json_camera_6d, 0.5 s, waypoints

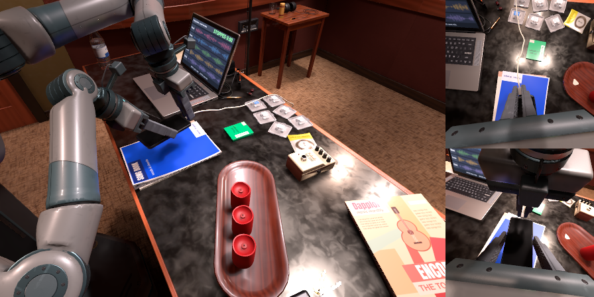R -171 -62 696, 48 19 85, 71 48 -51, 73. L -107 -107 743, 21 55 81, 72 47 -51, 10. Camera 560, -2 -71 -70
{"right": {"position": [-0.171, -0.062, 0.696], "rotation": [0.507, -0.857, -0.092, 0.714, 0.477, -0.513], "gripper": 0.073}, "left": {"position": [-0.107, -0.107, 0.743], "rotation": [0.661, -0.686, 0.304, 0.722, 0.470, -0.507], "gripper": 0.010}}

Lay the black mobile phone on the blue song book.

{"right": {"position": [-0.169, -0.065, 0.698], "rotation": [0.498, -0.861, -0.102, 0.719, 0.476, -0.506], "gripper": 0.063}, "left": {"position": [-0.117, -0.102, 0.736], "rotation": [0.668, -0.672, 0.320, 0.719, 0.472, -0.510], "gripper": 0.000}}
